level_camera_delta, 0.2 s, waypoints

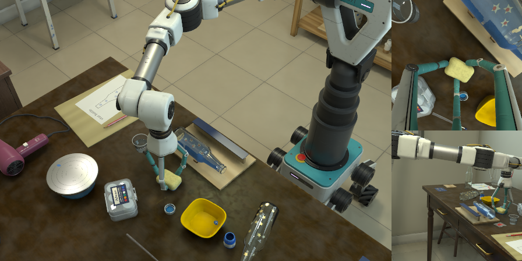R -118 1066 783, 0 100 0, 83 0 -56, 50, tips 0 -30 200, 28 16 200, -28 16 200. Camera 1087, -2 74 67, 100 3 0

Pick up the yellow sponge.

R500500500500500500486t500508498i489495498m511495498
